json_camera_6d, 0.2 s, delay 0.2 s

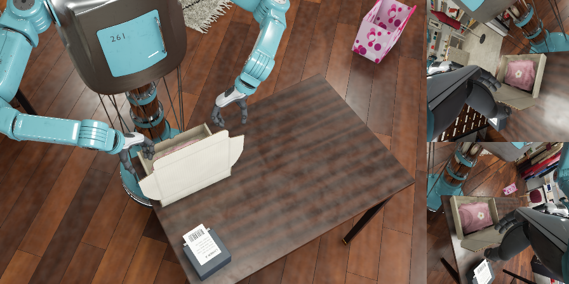R -218 60 1164, 17 74 65, 55 -61 56, 51, tips 15 14 124, 21 80 126, 4 80 125. L 59 -66 1230, 19 74 64, 98 -8 -19, 52, tips 15 -13 125, 21 -80 126, 4 -80 125. Base. Camera 1334, -2 -52 -86
{"right": {"position": [-0.218, 0.060, 1.164], "rotation": [-0.815, -0.261, 0.517, 0.554, -0.615, 0.562], "gripper": 0.051, "thumb": [0.015, 0.014, 0.124], "index": [0.021, 0.080, 0.126], "middle": [0.004, 0.080, 0.125]}, "left": {"position": [0.059, -0.066, 1.230], "rotation": [0.086, -0.666, 0.741, 0.978, -0.084, -0.189], "gripper": 0.052, "thumb": [0.015, -0.013, 0.125], "index": [0.021, -0.080, 0.126], "middle": [0.004, -0.080, 0.125]}, "base": [0.000, 0.000, 0.000]}

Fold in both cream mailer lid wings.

{"right": {"position": [-0.195, 0.087, 1.179], "rotation": [-0.865, -0.168, 0.473, 0.463, -0.630, 0.623], "gripper": 0.052, "thumb": [0.015, 0.013, 0.124], "index": [0.021, 0.080, 0.126], "middle": [0.004, 0.080, 0.125]}, "left": {"position": [0.057, -0.029, 1.241], "rotation": [0.201, -0.649, 0.734, 0.960, -0.017, -0.278], "gripper": 0.052, "thumb": [0.015, -0.013, 0.125], "index": [0.021, -0.081, 0.126], "middle": [0.004, -0.081, 0.125]}, "base": [0.000, 0.000, 0.000]}
